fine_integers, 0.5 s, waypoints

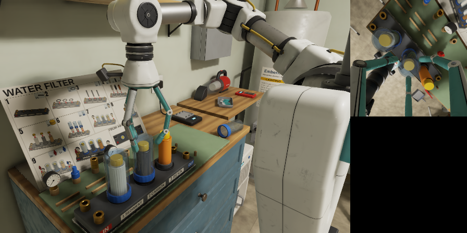R 372 67 161, -1 0 -100, 44 -90 -1, 59, tips 0 -36 199, 31 18 199, -31 18 200. Base. Camera -37 363 433, 66 -65 -38, -70 -71 2
37206,6748,16052,-30568,-7056,82,5868,0,-3599,19909,3100,1801,19907,-3074,1751,19967,0,0,0

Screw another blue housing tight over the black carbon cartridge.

37258,6744,16065,-19247,-24781,96,5865,0,-3616,19911,3069,1860,19927,-3099,1772,19972,3,-7,2
